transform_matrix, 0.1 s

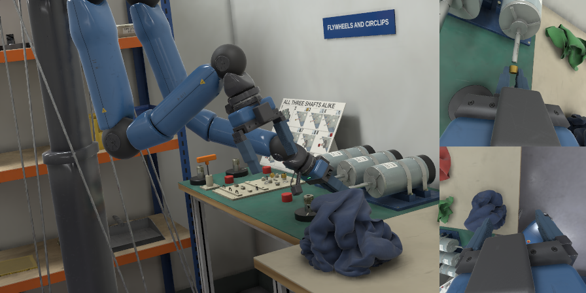R 466 -298 294, 34 -7 -94, -67 -72 -19, 94. L 602 192 78, 69 26 -68, 55 -79 26, 17. Camera 595 -1547 562, -19 97 -18, 98 17 -11
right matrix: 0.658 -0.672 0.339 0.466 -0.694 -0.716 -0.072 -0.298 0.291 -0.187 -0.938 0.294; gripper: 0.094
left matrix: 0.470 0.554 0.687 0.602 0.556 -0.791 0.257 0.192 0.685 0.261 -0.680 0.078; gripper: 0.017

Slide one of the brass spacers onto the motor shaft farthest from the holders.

left matrix: 0.470 0.554 0.687 0.607 0.556 -0.791 0.257 0.196 0.686 0.261 -0.679 0.078; gripper: 0.000
